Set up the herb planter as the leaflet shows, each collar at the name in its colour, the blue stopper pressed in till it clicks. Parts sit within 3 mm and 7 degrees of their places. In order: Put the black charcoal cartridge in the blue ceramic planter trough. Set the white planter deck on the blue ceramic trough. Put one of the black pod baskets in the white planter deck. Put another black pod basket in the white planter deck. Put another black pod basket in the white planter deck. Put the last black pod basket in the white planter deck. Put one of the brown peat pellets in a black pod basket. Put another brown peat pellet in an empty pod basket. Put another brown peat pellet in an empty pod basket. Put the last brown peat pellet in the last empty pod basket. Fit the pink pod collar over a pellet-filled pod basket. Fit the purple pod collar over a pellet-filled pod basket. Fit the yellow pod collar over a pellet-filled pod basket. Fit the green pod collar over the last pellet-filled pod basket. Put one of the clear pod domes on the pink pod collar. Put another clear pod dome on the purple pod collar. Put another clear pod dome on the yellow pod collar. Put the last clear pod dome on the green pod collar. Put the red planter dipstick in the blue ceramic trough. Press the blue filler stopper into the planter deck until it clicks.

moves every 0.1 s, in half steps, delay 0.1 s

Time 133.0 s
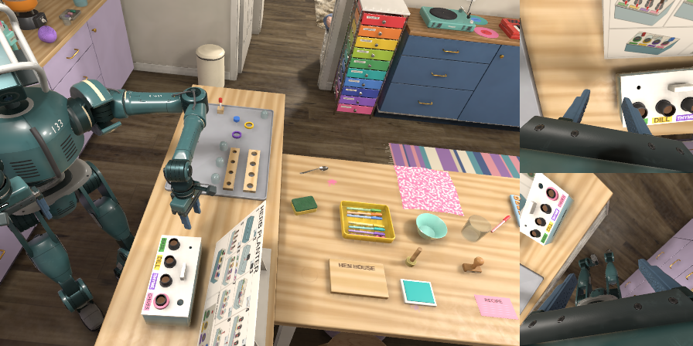C547 R378682364499600500433500426110e306639346 L465741423514599495469500405057e459682498

L521514604502478504500
L521514604503478503500
L523514602503478503500
L523514602502478504500e464500584
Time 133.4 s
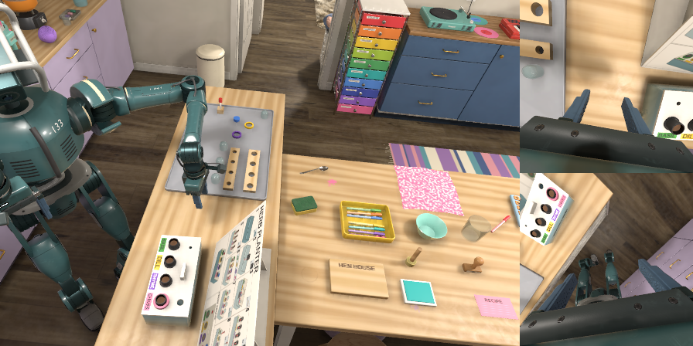C547 R378682364500600500433500426110e306639346 L469744446512599498485500401057e454684519

L521512604502478504500
L521512604500478503500
L521514601500478503500
L523512602500478503500
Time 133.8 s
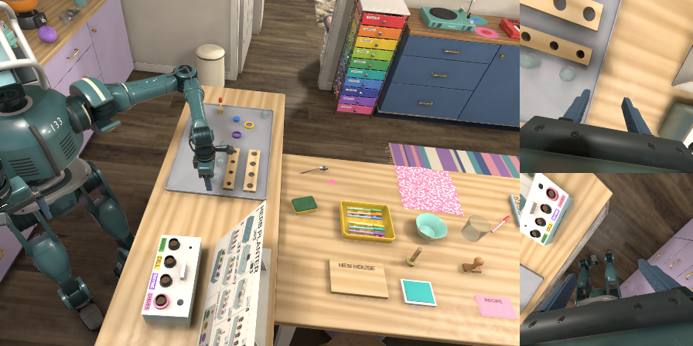C547 R378682364499600500433500426110e306637346 L474747469509600500502500400057e445685537

L523512602500478503500
L521512604500478503500
L520512602500480503500
L521512601500480503500
